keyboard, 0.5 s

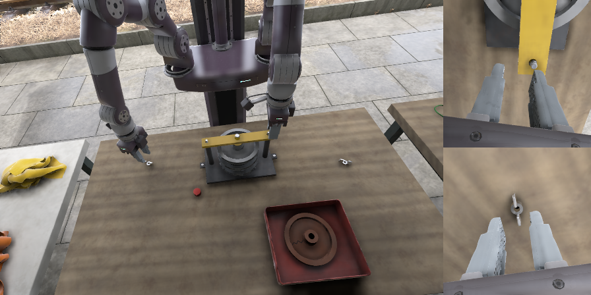R -352 648 451, 0 100 0, 33 0 94, 30. L 120 529 440, -1 100 0, 5 0 100, 30. Base. Camera 716, -7 81 59, 100 8 0

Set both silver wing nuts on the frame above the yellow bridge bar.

L> d104 f43 s9 e6
